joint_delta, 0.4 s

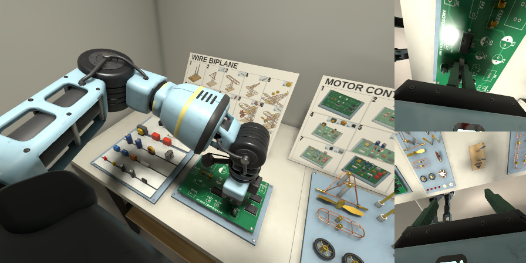R joints 11 128 28 104 128 -90 28, 413 -384 324, 0 0 -100, 0 -100 0, 110. L joints 120 26 -109 108 -90 72 -8, 440 85 28, 0 0 -100, 100 1 0, 9. Torso joints 431. Base. Head 31 41. Camera 172 44 491, 64 39 -66, 52 -85 0

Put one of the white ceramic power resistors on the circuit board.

L497499498498496498500515
